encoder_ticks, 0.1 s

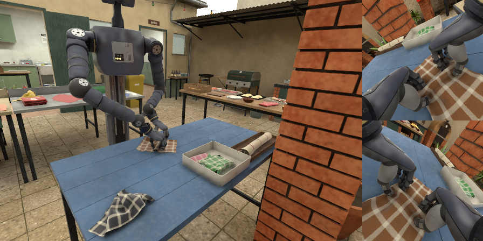R joints 50 11 -107 71 61 -18 6, 392 95 17, -13 10 -99, 37 93 4, 25, tips 16 21 125, 21 57 126, 4 65 126, -12 62 122, -27 61 109. L joints -19 20 -40 104 -38 -67 97, 315 152 17, 12 -11 -99, -79 -61 -3, 22, tips 15 -25 125, 21 -61 125, 4 -62 126, -12 -63 122, -27 -63 109. Torso joints 893. Base. Camera 1278 -371 529, -77 55 -32, 56 82 4
2614,2177,829,2855,2748,1848,2112,25,16,21,125,21,57,126,4,65,126,-12,62,122,-27,61,109,1833,2274,1594,3236,1612,1284,3147,22,15,-25,125,21,-61,125,4,-62,126,-12,-63,122,-27,-63,109,893,0,0,2048

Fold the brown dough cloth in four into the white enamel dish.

2613,2174,824,2845,2756,1854,2104,12,15,29,124,21,49,125,4,59,126,-12,57,122,-27,56,109,1833,2273,1594,3230,1612,1286,3150,12,15,-30,124,21,-56,125,4,-56,126,-12,-57,122,-27,-58,109,893,0,0,2048
